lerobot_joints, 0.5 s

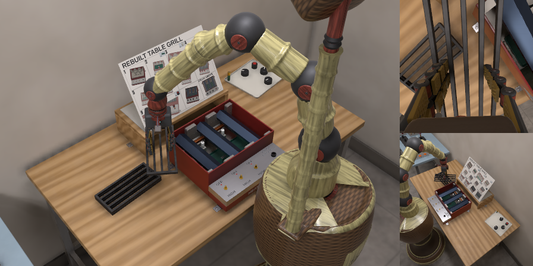R joints -19 15 36 89 0 39 61, 562 183 196, 0 0 -100, -67 -74 -1, 59. Torso joints 293. Base. Camera -389 1013 1503, 48 -53 -70, -74 -67 0
{"j1.pos": -18.8, "j2.pos": 14.8, "j3.pos": 36.2, "j4.pos": 89.1, "j5.pos": 0.3, "j6.pos": 39.1, "j7.pos": 60.7, "grip.pos": 45, "t1.pos": 292.7, "forward.pos": 0.0, "left.pos": 0.0, "turn_left.pos": 0.0}

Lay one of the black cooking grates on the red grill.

{"j1.pos": -8.9, "j2.pos": 5.5, "j3.pos": 40.0, "j4.pos": 100.7, "j5.pos": -0.4, "j6.pos": 33.6, "j7.pos": 22.6, "grip.pos": 37, "t1.pos": 292.8, "forward.pos": 0.0, "left.pos": 0.0, "turn_left.pos": 0.0}
